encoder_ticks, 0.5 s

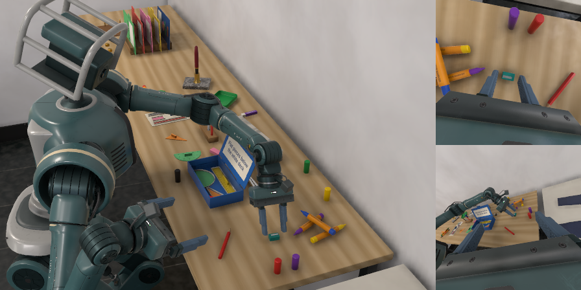R joints -8 43 68 133 -67 89 -3, 305 -352 263, 73 62 -29, 58 -78 -23, 110. L joints 80 2 -83 64 -94 68 -18, 535 -122 31, 8 -41 -91, -98 -21 1, 43. Torso joints 252. Base. Camera 343 -1237 1020, 3 84 -54, 100 -4 0
1954,2532,2822,3565,1280,3065,2012,110,2960,2066,1101,2772,979,2817,1842,43,252,0,0,2048

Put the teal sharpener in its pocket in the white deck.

1954,2532,2822,3565,1280,3065,2011,110,2949,2058,1093,2760,970,2802,1839,43,252,0,0,2048
